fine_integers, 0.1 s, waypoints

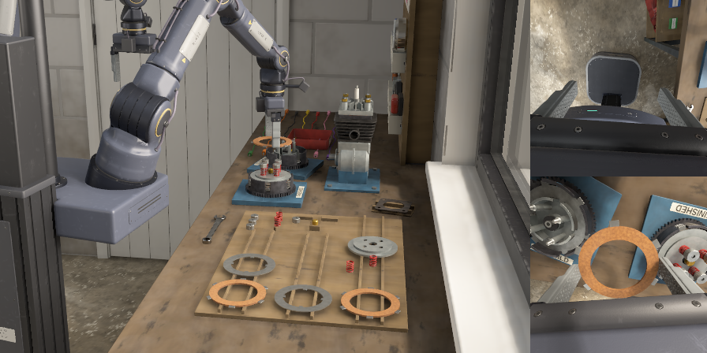R 494 -370 128, 0 0 -100, -88 -47 0, 106. L 377 -20 291, 0 0 -100, 0 -100 0, 110. Base. Camera -1390 -1011 668, 90 31 -31, 33 -94 0
49394,-36998,12757,26914,-16145,-46,10620,37724,-2001,29113,-31401,1,19,11000,0,0,0

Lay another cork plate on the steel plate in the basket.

59188,-37099,12551,27031,-16109,-1,9633,37703,-2007,29133,-31410,1,14,11000,27,13,0
